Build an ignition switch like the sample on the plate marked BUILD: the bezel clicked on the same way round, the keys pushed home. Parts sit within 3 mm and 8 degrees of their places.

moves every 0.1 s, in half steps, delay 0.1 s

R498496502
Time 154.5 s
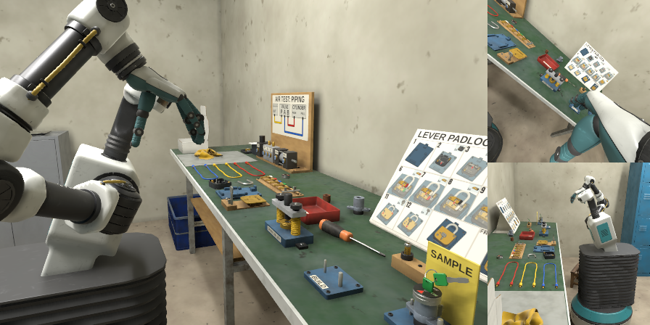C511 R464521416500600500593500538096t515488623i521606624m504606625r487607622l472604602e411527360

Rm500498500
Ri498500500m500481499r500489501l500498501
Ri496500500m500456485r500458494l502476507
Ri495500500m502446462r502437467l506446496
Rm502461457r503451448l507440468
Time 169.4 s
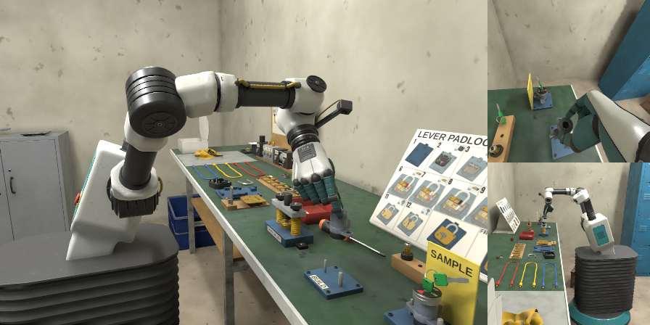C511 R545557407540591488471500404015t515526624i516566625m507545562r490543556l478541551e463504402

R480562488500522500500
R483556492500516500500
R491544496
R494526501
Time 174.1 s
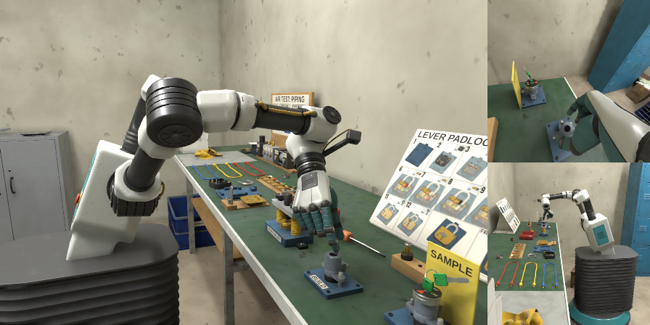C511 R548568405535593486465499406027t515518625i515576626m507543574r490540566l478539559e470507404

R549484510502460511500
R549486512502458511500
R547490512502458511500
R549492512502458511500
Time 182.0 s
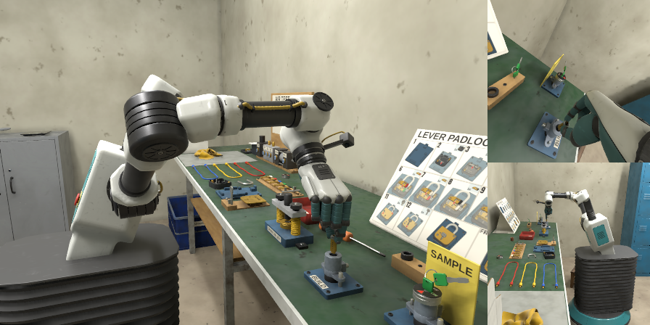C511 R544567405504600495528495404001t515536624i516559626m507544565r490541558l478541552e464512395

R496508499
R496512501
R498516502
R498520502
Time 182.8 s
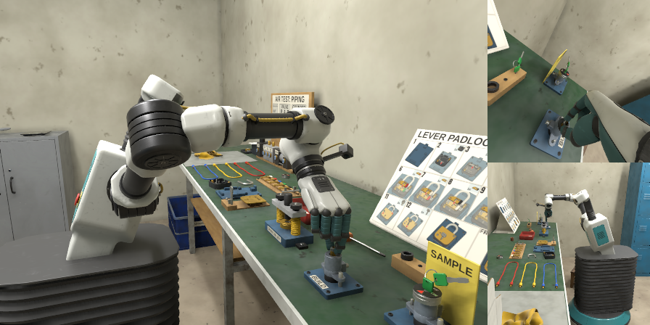C511 R544573405504600495528494404001t515536624i516559626m507544565r490541558l478541552e465516393

hold
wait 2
Rt500506498r500501500
Rt500501500i501500500m499499503
Rt500485503i500514503m499499521r500500501
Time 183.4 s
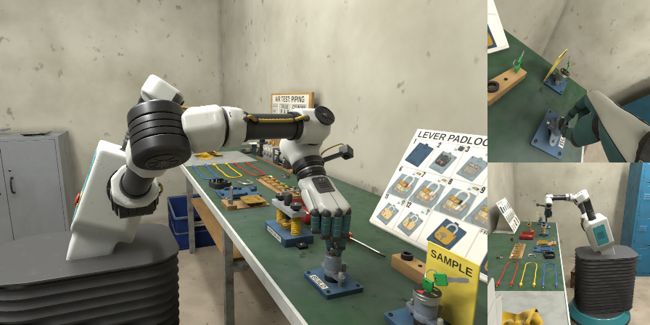C511 R544573405504600495528494404001t515535624i516559626m507544566r490542558l478541552e465516393

Rt499467502i502528502m498517548r500500503l501500502
Rt500460500i504539499m498551554r500500504l501498503
Rt501470497i506525498m501561535r500499503l500499505
Rt501482496i506518496r500500502l500499503
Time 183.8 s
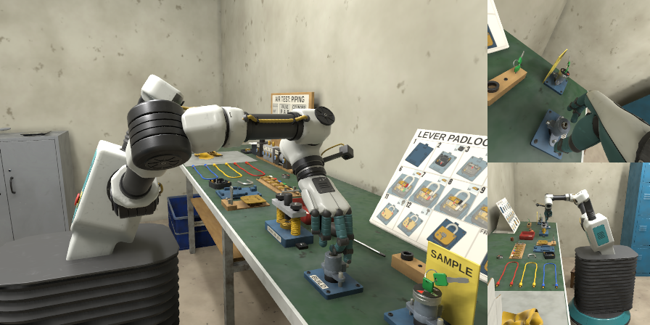C511 R544573405504600495528494404080t515497625i520598627m505587626r490541562l479539556e465516393

Rm502519500r500500502
Rr500500502l500500502
Rr500500502
Rt500499500r500500502l500500502
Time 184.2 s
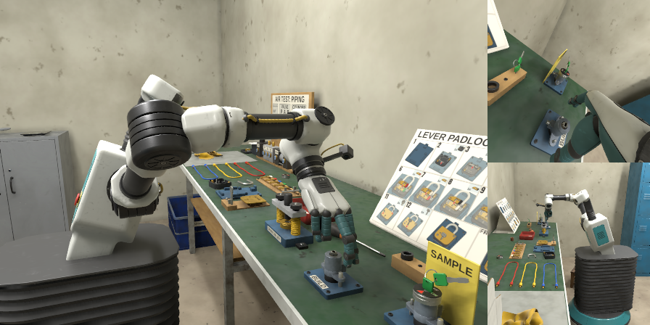C511 R544573405504600495528494404096t515488623i523603625m507606626r490541564l478539559e465516393

Rt500505501i500498500m500497499r500499502
Ri500497500m500496499
Rt500504501i500499500m499500500
Ri501501499m500498500
Ri501502499
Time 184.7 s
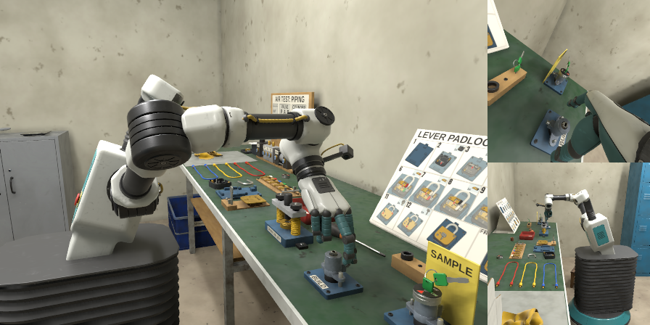C511 R544573405504600495528494404092t515493624i523596627m506603625r490540566l478539560e465516393

Rm500497500
Ri500502499
hold
Ri500503499
Ri500507498
R496490501t500510500i501502497m500490500
R496478501t500513500i501499498m500487500
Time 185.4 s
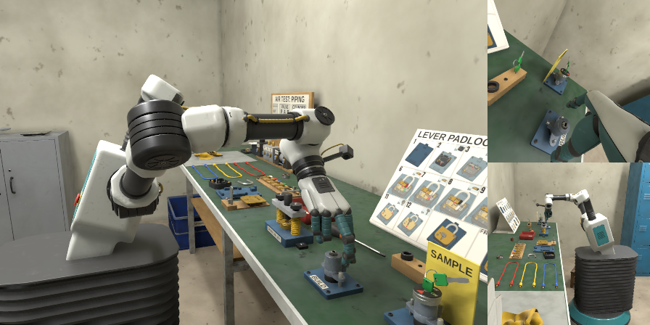C511 R544573405504600495528494404086t515496625i523595627m506598625r490540566l478539560e465516393

R498472502t500511500i500496498m500488500
R498478502t500511500i500492499m500489500
Rt500504500i500489500m500495500
Rt500503500i500495500m500496500
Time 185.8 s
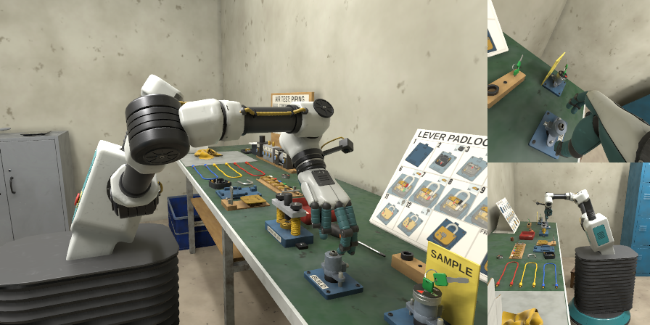C511 R544570405504600495528494404059t515510625i524586625m506583625r490540566l478539560e464514394

Rt500499500i500501500m501500500
Rt500504500i500499500m500497500r500500499l501500499
Rt500502500i500497500m500499500r500499500l501500500
Rt500502500i500498500m500498500r500499500
Ri500498500m500501500r500500501 B501500502
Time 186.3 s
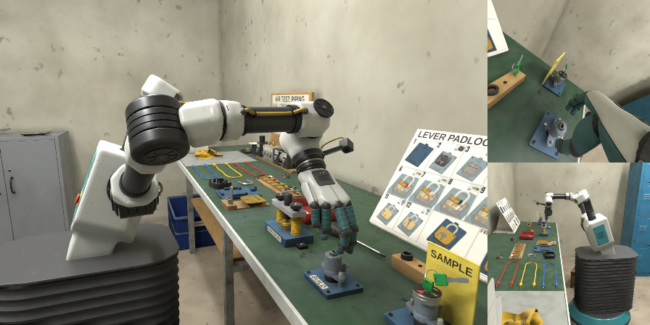C511 R544570405504600495528494404055t515512625i524583625m506581625r490540566l479539559e464514394

Rt500504500m500498500r500501500 B504502509
Rt499500500m500501500 B508505521
B512507533
R499496504m500501500 B516510545
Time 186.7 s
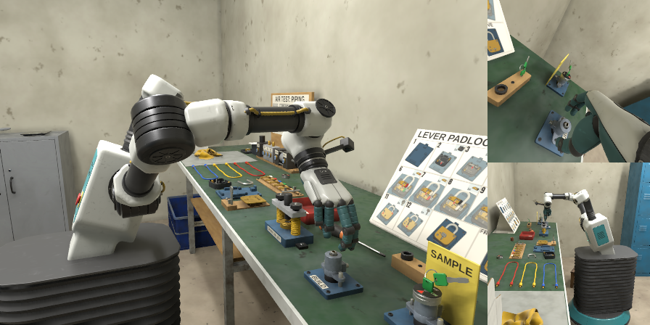C511 R548570413504600496532495405053t515513625i524581626m506581625r490540566l479539560e471514401

Rt500499500 B519512555
B522514564
B525516571
B527517576
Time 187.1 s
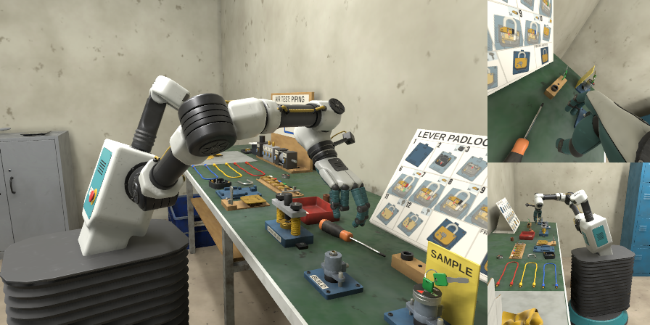C511 R564570448505600496547494412054t515512625i524581626m506581625r490540566l479539560e491514425

B528518580
B528519582
B528519580
B527518579
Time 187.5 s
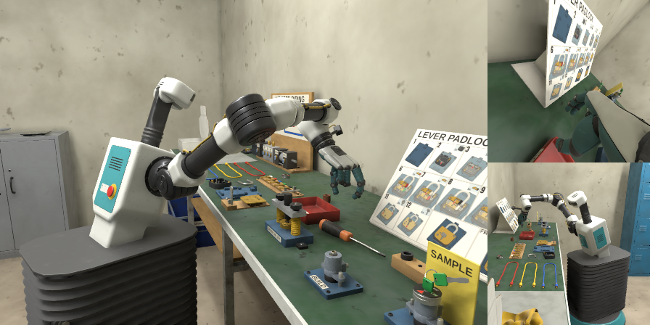C511 R576570502506600497566494425054t515512625i524581626m506581625r490540566l479539560e510514463

B526517574
B524515570
B522514562
B519512554
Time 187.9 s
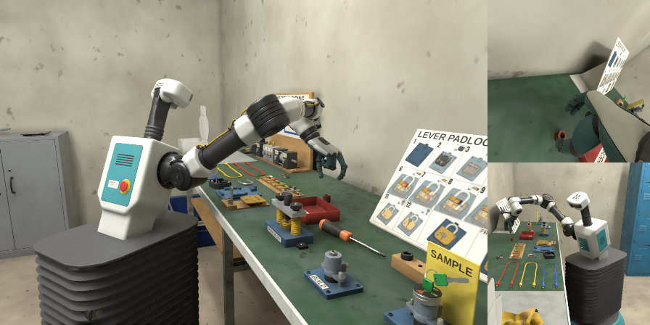C511 R574570556506600499582494443054t515512625i524581626m506581625r490540566l479539560e519514498

B515510543
B511506532
B507504520
B503502509
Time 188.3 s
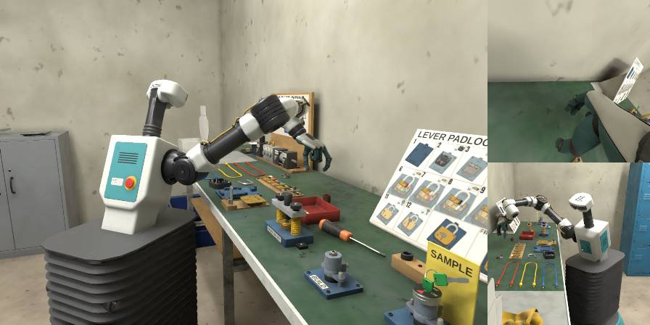C511 R570570580506600499587494451054t515512625i524581626m506581625r490540566l479539560e521515515

hold
hold
hold
hold
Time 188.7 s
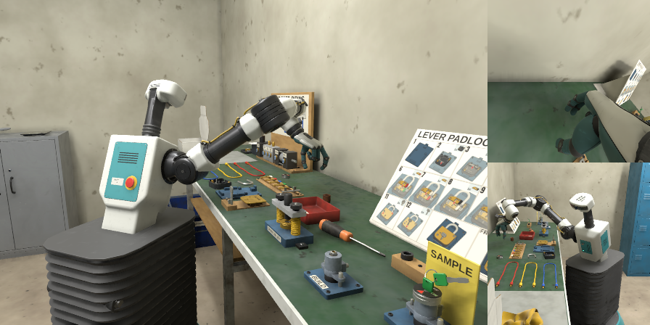C511 R569570580506600500587494452054t515512625i524581626m506581625r490540566l479539560e520514516

R490498514503490501500
R483498528503480501500
R474500544506470501500
R471500553506464501500
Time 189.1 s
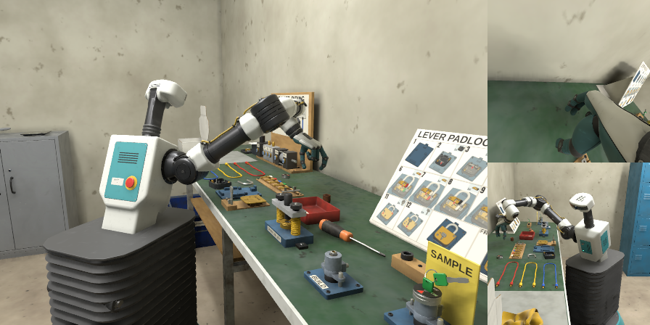C511 R567570585506600502592495461054t515512625i524581626m506581625r490540566l479539560e519513517

R468502557507460503500
R468500557507458503500
R468502560508458504500
R469500559509460503500
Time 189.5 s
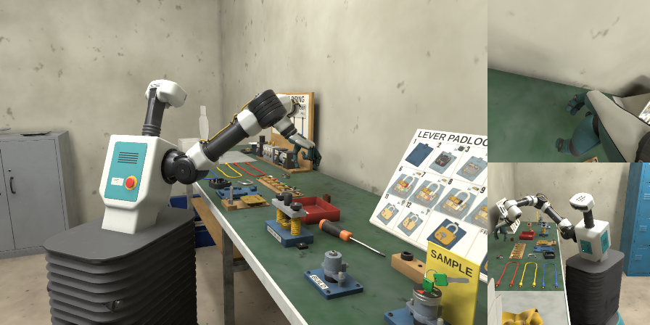C511 R562571595503600506599498484054t515512625i524581626m506581625r490540566l479539560e518510519

R469502559508460502500
R468502557508460502500
R468502560507458503500
R468500560508458504500
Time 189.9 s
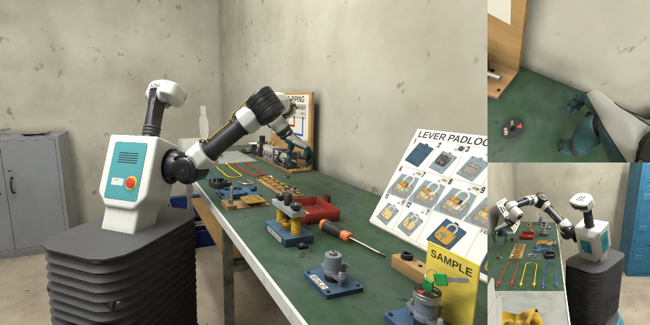C511 R555572608498599512599500514054t515512625i524581626m506581625r490540566l479539560e517508521

R469500559508458502500
R469502559508460502500
R469506559508460502500
R470512556508462504500
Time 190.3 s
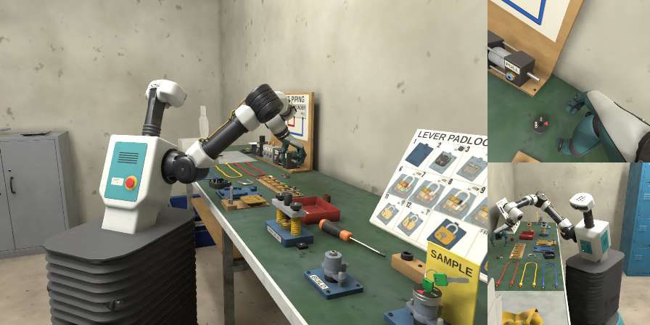C511 R550573619494599514593501538054t515512625i524581626m506581625r490540566l479539560e516506526

R476524543507472503500
R484532527504484502500
R492524513
R495508503
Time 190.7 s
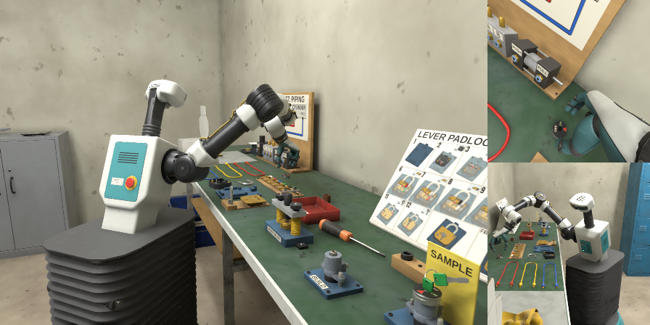C511 R546579626489598516585501553054t515512625i524581626m506581625r490540566l479539560e518507530

hold
hold
hold
R503510493
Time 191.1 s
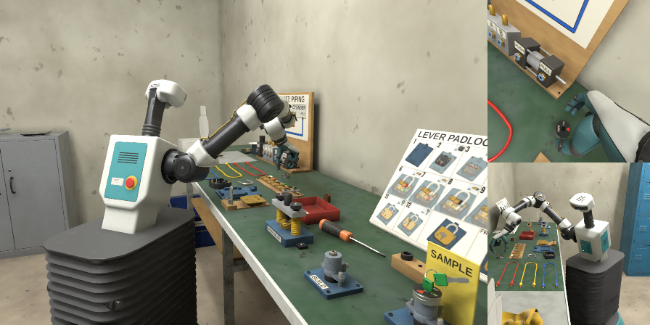C511 R546579627489598516585501553054t515512625i524581626m506581625r490540566l479539560e518507530

R505522489501498497500t500505500i500498500m500498500r500500499l500500499
R505532489t500504500i500496500m500496500r500499500l499500500
R501530494t500504500i500498500m500498500r500500499l500500499
R497528499t500500499r500500501l500500501
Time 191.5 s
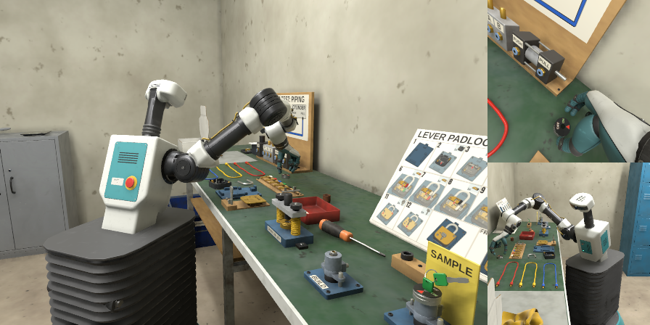C511 R547585625490598516584500554047t515516625i524578626m506578625r490540565l478539559e520510529

R497522502i500499500m500499500
R496512501t500499500m500499500
R497502499
hold
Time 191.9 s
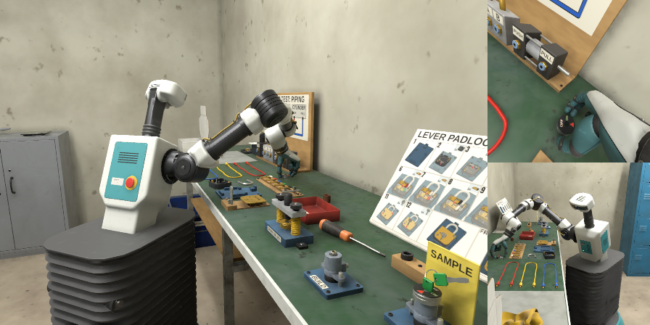C511 R547588626490598516584500554047t515515624i524578626m506578625r490540566l478539560e521511531

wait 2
Rt500505500i500495500m500495500
hold
Rt500505500i500494500m500495500
Rt500504500i500494500m500495500
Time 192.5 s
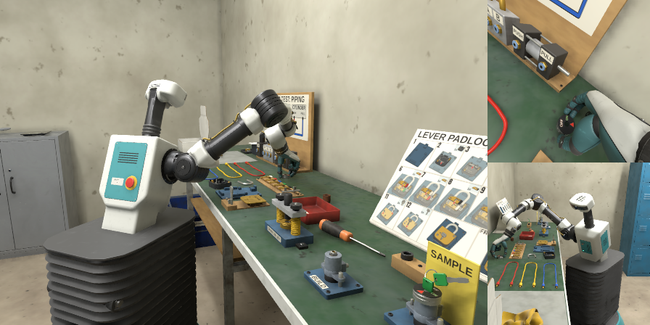C511 R547588626490598516584500554038t515520624i524572626m506573625r490540566l478539560e521511531

Rt500504500i500494500m500495500
Rt500499500i500499500m500495500
Rt500503499i500498499m500500499l501500499
Rt501509498i500497499m500499499r500500498l501500498
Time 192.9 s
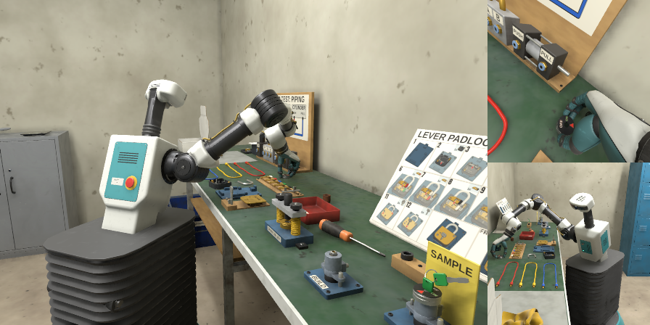C511 R547588626490598516584500554034t515520624i524569625m506570625r490540566l479539560e521511531

Rt501514498i499494499m500497499r500500497l501500497
Rt501512498i499494499m500495499r500500497
Ri499493498m500494498r500500497l501500497
Ri499492498r500500497
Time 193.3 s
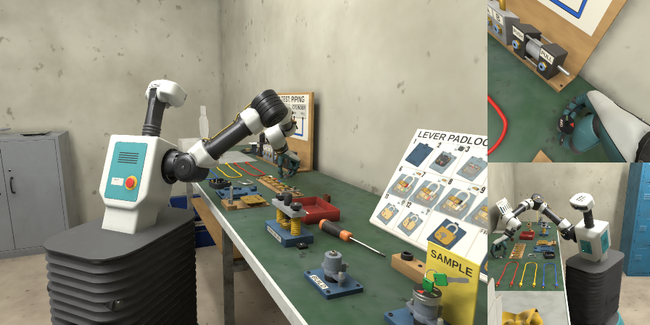C511 R547588626490598516584500554032t515523624i524569625m506570625r490540563l479539557e521511531

Rr500500497l500500498
Ri499493499m500495499r500500497l500500498
hold
R497494499r500501497l500501498
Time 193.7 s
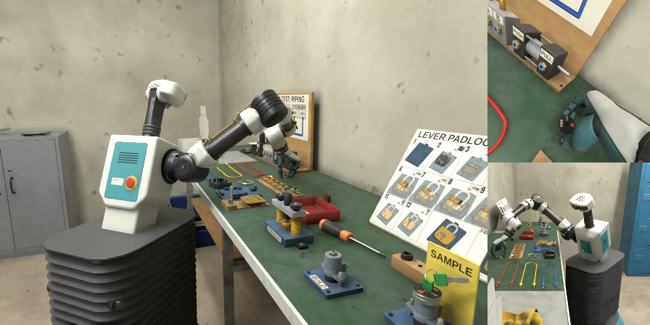C511 R547588626490598516584500554032t515522624i524569626m506570625r490540559l479539554e521511531

R498474497500502500500
R502452492500506500500
R507430478503518501500r499501499l500501499
R511420466504528502500
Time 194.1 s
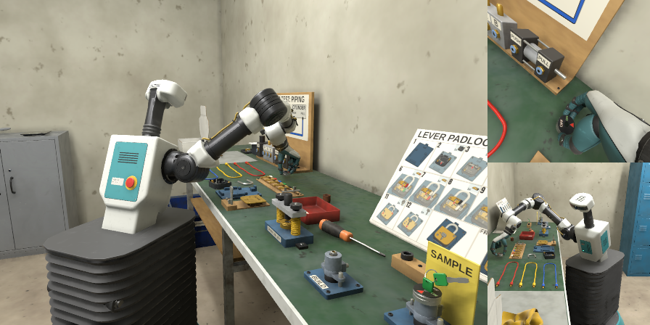C511 R548581624491598517587500550032t515522624i524569626m506569625r490541557l479541552e519509528

R514416457506536501500
R516420458504536502500r500501499l500501499
R513434465504530502500
R508450476503522501500
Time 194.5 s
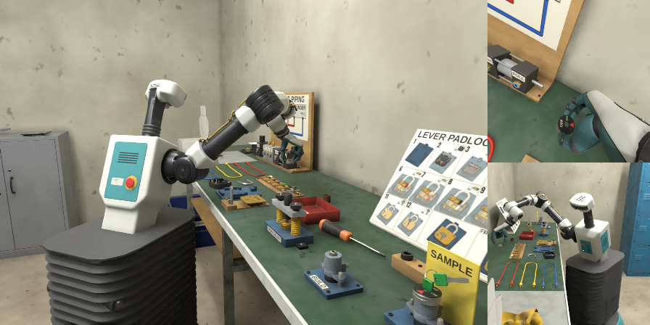C511 R551567617493597522596500529032t515522624i524569626m506569625r490542556l478542551e516507521

R503472486500512500500
R500486493500506500500
hold
hold
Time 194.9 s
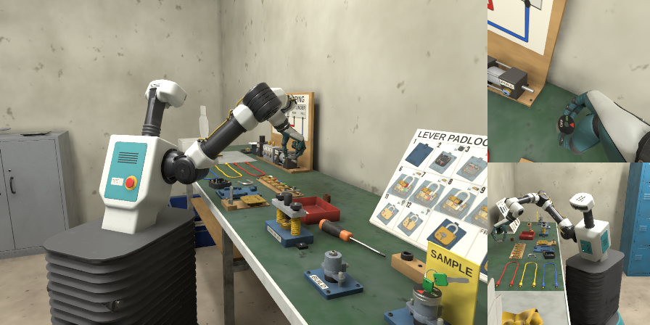C511 R552563615495597523597500523032t515522624i524569626m506569625r490542556l478542551e515506520

hold
B499499498
B496498490
B492496478
B488493466
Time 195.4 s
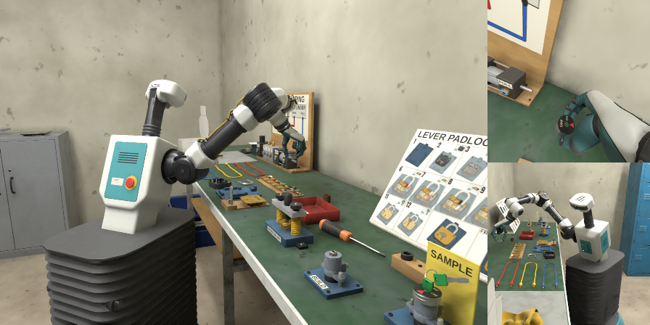C511 R555564610495597523598500520032t515522624i524569626m506569625r490542556l478542551e514506515

B484491455
B480489445
B477487436
B474486431
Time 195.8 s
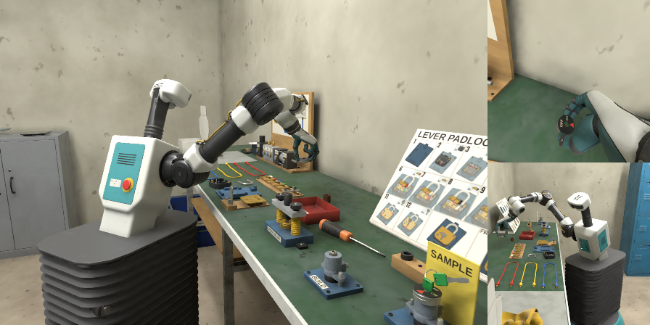C511 R564564581498597524600500508032t515522624i524569626m506569625r490542556l478542551e512506488

B472486425
B471486422
B471485419
B470484418
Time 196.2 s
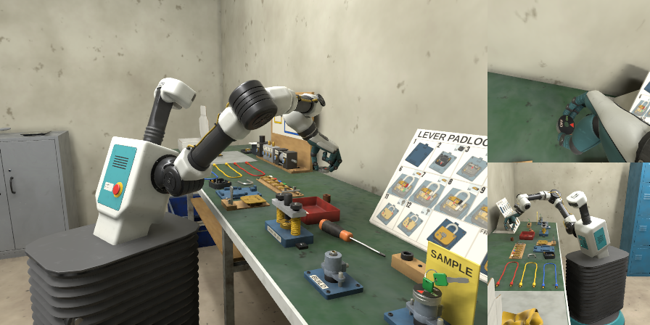C511 R572563532503597524599500486032t515522624i524569626m506569625r490542556l478542551e500506452

B471485420
B472486425
B474487430
B477488436
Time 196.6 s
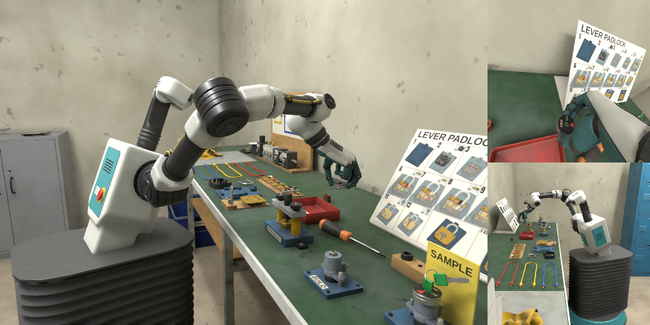C511 R569564479509597522593500464032t515522624i524569626m506569625r490542556l478542551e481506419

B481489445
B484491456
B487493466
B492496478
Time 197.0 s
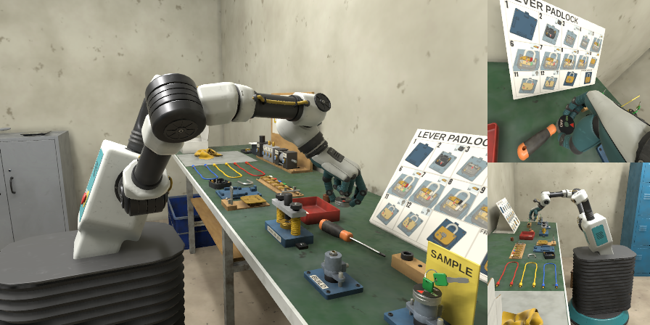C511 R560564446512597521587500450032t515522624i524569626m506569625r490542556l478542551e466506402

B497498489
hold
hold
hold
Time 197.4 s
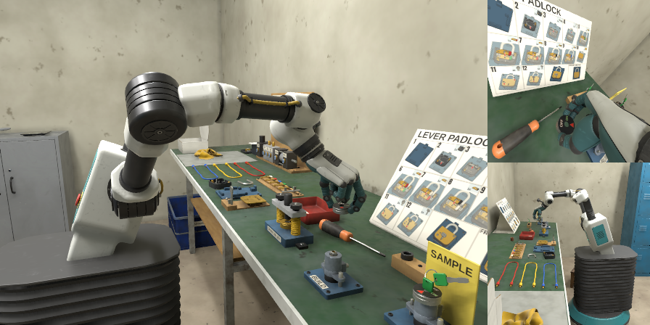C511 R557564440513597520585500447032t515522624i524569626m506569625r490542556l478542551e463506399

hold
hold
hold
hold
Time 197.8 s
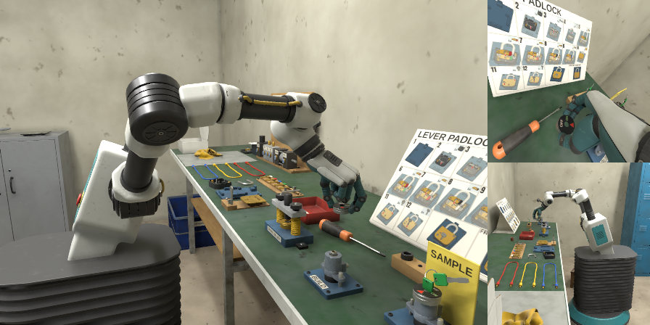C511 R557564440513597520585500447032t515522624i524569626m506569625r490542556l478542551e463506399

R492498490500508500500
R486498477502518500500
R481500464504530501500
R476500455504536503500
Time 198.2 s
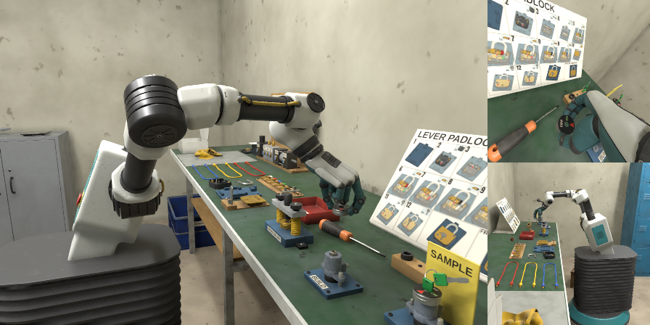C511 R556564436515597520579501439032t515522624i524569626m506569625r490542556l478542551e462508397

R475502452502538502500
R475500452502538500500
R476500455502538498500
R476498455500540498500
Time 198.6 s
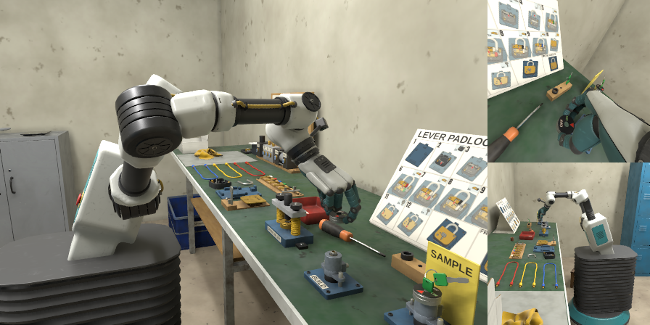C511 R552565426519596518561503421032t515522624i524569626m506569625r490542556l478542551e461512392

R476498455500540498500
R476496457501540496500
R476496457501538494500
R476494458499538494500
